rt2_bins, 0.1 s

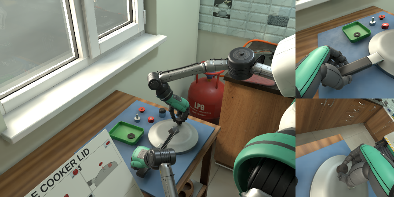R 516 -103 72, 0 0 -100, -81 -58 0, 11, tips 15 29 124, 15 65 125, 7 45 63, -10 43 56, -22 42 51. L 477 145 45, 9 -40 -91, -99 -12 -4, 26, tips 15 -25 124, 21 -66 126, 4 -66 125, -12 -66 122, -28 -65 109. Base. Camera -2 690 819, 54 -62 -56, -76 -64 -3

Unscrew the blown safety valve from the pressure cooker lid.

0 128 128 128 128 128 129 225 128 126 128 128 130 128 128 128 128 128 128 128 128 128 128 128 128 128 128 128 128 226 128 128 128 128 128 128 128 128 128 128 128 128 128 128 128 128 128 128
